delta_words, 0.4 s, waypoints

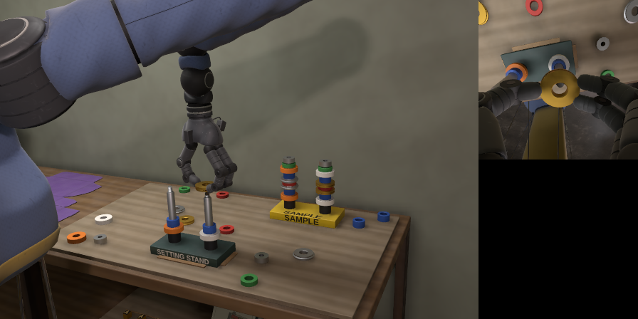R -101 414 1154, 1 100 -1, 75 -2 -66, 44, tips 0 -33 158, 15 34 160, -15 32 160. Base. Camera 612, -1 29 96, 100 5 0

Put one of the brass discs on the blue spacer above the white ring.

R right 1 down 38 near 1 close 15t500514495i500487496m500488496 B500500500
